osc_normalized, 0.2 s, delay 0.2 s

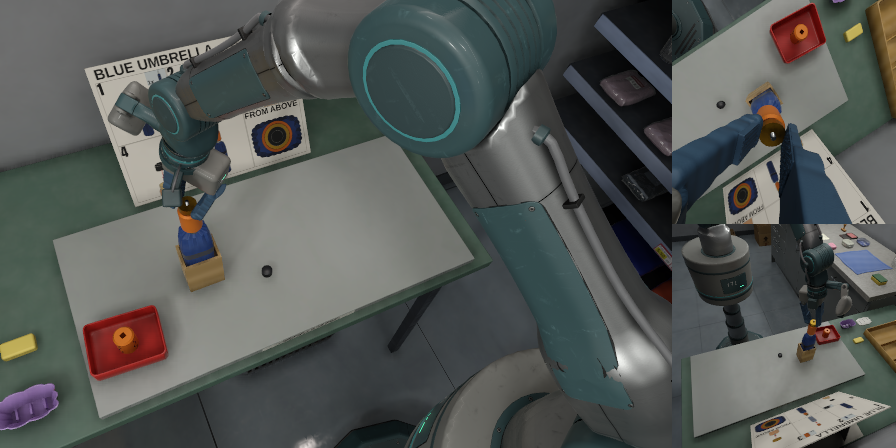R 671 102 289, 19 9 -98, 90 39 21, 26. Base. Camera 218 310 1015, 30 -43 -85, -69 -72 12

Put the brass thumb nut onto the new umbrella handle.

[-0.004, -0.028, -0.001, -0.007, -0.005, -0.588, 0.98, 0.000, 0.000, 0.000]
